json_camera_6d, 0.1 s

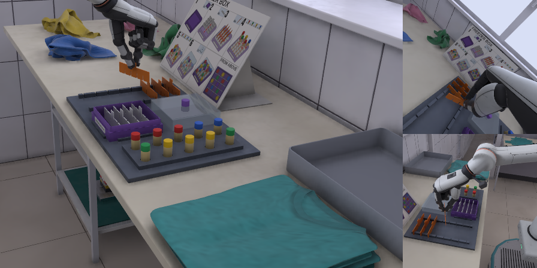R -186 -203 1466, 3 88 48, 74 -35 58, 0, tips 21 57 176, 23 74 178, 9 62 90, -14 59 80, -31 59 73. Base. Camera 1460, 5 -90 -43
{"arm": {"position": [-0.186, -0.203, 1.466], "rotation": [-0.673, -0.337, 0.658, 0.739, -0.345, 0.579], "gripper": 0.000, "thumb": [0.021, 0.057, 0.176], "index": [0.023, 0.074, 0.178], "middle": [0.009, 0.062, 0.090], "ring": [-0.014, 0.059, 0.080], "little": [-0.031, 0.059, 0.073]}, "base": [0.000, 0.000, 0.000]}

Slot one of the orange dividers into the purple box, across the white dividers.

{"arm": {"position": [-0.188, -0.196, 1.450], "rotation": [-0.786, -0.289, 0.546, 0.618, -0.399, 0.677], "gripper": 0.000, "thumb": [0.022, 0.069, 0.172], "index": [0.025, 0.062, 0.174], "middle": [0.009, 0.064, 0.089], "ring": [-0.015, 0.061, 0.080], "little": [-0.031, 0.060, 0.072]}, "base": [0.000, 0.000, 0.000]}
